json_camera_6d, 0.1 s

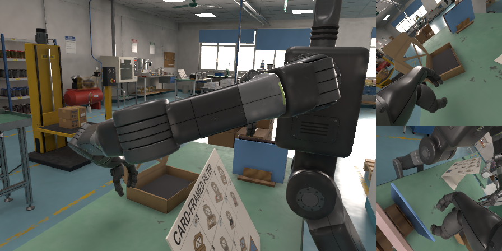R 256 22 1120, -8 93 37, -11 36 -93, 44, tips 15 17 124, 24 77 125, 6 76 125, -10 40 66, -21 39 59. L -193 193 826, 7 95 31, -36 31 -88, 35, tips 15 -22 124, 24 -72 126, 6 -72 125, -10 -40 66, -21 -39 59. Base. Camera 502, 4 -97 -23
{"right": {"position": [0.256, 0.022, 1.120], "rotation": [0.991, 0.110, -0.073, -0.108, 0.359, -0.927], "gripper": 0.044, "thumb": [0.015, 0.017, 0.124], "index": [0.024, 0.077, 0.125], "middle": [0.006, 0.076, 0.125], "ring": [-0.010, 0.040, 0.066], "little": [-0.021, 0.039, 0.059]}, "left": {"position": [-0.193, 0.193, 0.826], "rotation": [0.929, 0.053, -0.366, -0.364, 0.308, -0.879], "gripper": 0.035, "thumb": [0.015, -0.022, 0.124], "index": [0.024, -0.072, 0.126], "middle": [0.006, -0.072, 0.125], "ring": [-0.010, -0.040, 0.066], "little": [-0.021, -0.039, 0.059]}, "base": [0.000, 0.000, 0.000]}

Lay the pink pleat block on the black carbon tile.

{"right": {"position": [0.297, 0.010, 1.151], "rotation": [0.963, 0.126, -0.240, -0.267, 0.283, -0.921], "gripper": 0.044, "thumb": [0.015, 0.017, 0.124], "index": [0.023, 0.077, 0.125], "middle": [0.006, 0.077, 0.125], "ring": [-0.010, 0.040, 0.066], "little": [-0.021, 0.039, 0.060]}, "left": {"position": [-0.193, 0.193, 0.826], "rotation": [0.929, 0.052, -0.367, -0.364, 0.308, -0.879], "gripper": 0.035, "thumb": [0.015, -0.021, 0.124], "index": [0.024, -0.072, 0.126], "middle": [0.006, -0.072, 0.125], "ring": [-0.010, -0.040, 0.066], "little": [-0.021, -0.039, 0.059]}, "base": [0.000, 0.000, 0.000]}
